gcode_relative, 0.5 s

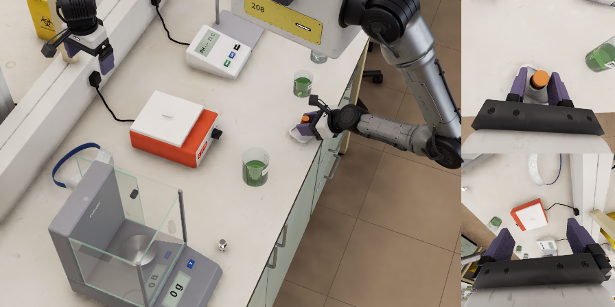R 375 -357 1327, 0 0 -100, 0 -100 0, 94. L -31 40 939, 6 -81 -58, -100 -8 1, 38. Base. Camera 1196 601 2527, -51 -34 -79, -56 83 0

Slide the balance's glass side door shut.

T2 G91 G1 X0.0 Y-0.1 Z21.4 A0.0 B0.0 C0.0 S45.9
